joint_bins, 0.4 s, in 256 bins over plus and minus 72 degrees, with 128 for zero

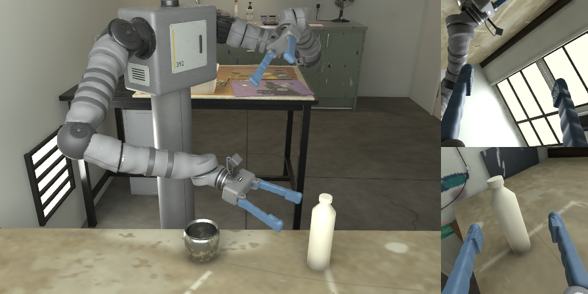R joints 35 53 -69 105 131 49 94, 648 -251 142, 97 14 -21, 11 -99 -13, 105. L joints 68 35 -56 123 -120 61 -49, 478 -77 441, 25 -87 -42, 80 -5 59, 124. Camera 1038 -1008 681, -57 72 -40, 78 62 0

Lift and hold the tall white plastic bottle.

131 128 124 127 130 126 123 216 128 128 128 128 127 128 128 255
